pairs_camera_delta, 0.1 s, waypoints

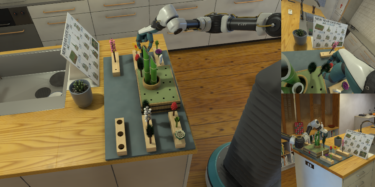R 17 -238 1307, -8 82 57, -86 -34 38, 21, tips 15 22 124, 15 71 125, 7 45 63, -10 43 56, -22 42 51. Base. Camera 1054, -6 -67 -74

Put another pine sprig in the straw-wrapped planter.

position x=+0 y=+3 z=+3 rotation rx=-0.1 ry=-0.3 rz=-0.3 grip=-15 thumb thumb_x=+1 thumb_y=+15 thumb_z=-3 index index_x=+2 index_y=-14 index_z=-3 middle middle_x=+0 middle_y=+0 middle_z=+0 ring ring_x=+0 ring_y=-1 ring_z=+0 little little_x=+1 little_y=+0 little_z=+0 | base forward=+0 left=+0 turn_left=+0.0
